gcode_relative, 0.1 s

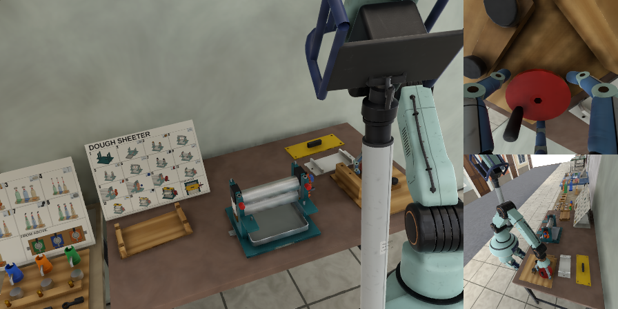R 479 -218 38, 2 -5 -100, 97 22 1, 114, tips 0 -62 147, 47 27 147, -67 39 147. Base. Camera -491 597 978, 80 -21 -57, -31 -95 -10

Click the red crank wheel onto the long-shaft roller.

G91 G1 X0.0 Y0.0 Z0.0 A0.0 B0.0 C0.0 S94.1
M100 (thumb) 0.0 8.4 0.0
M100 (index) -7.4 -4.5 0.0
M100 (middle) 4.1 -2.6 0.6
